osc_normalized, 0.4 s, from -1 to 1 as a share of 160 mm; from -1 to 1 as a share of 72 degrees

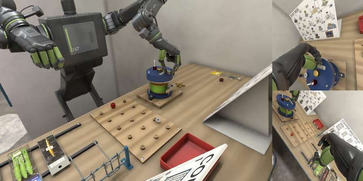R 384 -242 233, 0 0 -100, 91 42 0, 13, tips 18 27 106, 18 67 108, 6 43 74, -10 40 66, -22 39 60. L 539 156 147, 0 0 -100, -79 -61 0, 9, tips 17 -35 124, 23 -59 124, 6 -59 125, -10 -41 63, -21 -39 57. Base. Camera 920 -343 408, -67 55 -49, 66 75 -7

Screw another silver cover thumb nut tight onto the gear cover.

[-0.002, 0.000, 0.000, 0.000, 0.000, 0.000, 0.72, 0.000, 0.000, 0.000, 0.000, 0.000, 0.000, 0.000, 0.000, 0.000, 0.000, 0.000, 0.000, 0.000, 0.000, 0.000, 0.001, 0.011, -0.005, 0.000, 0.004, -0.605, 1.00, -0.009, 0.000, -0.007, 0.000, 0.000, 0.000, 0.000, 0.000, 0.000, 0.000, 0.001, -0.017, 0.000, 0.000, -0.015, 0.000, 0.000, 0.000]
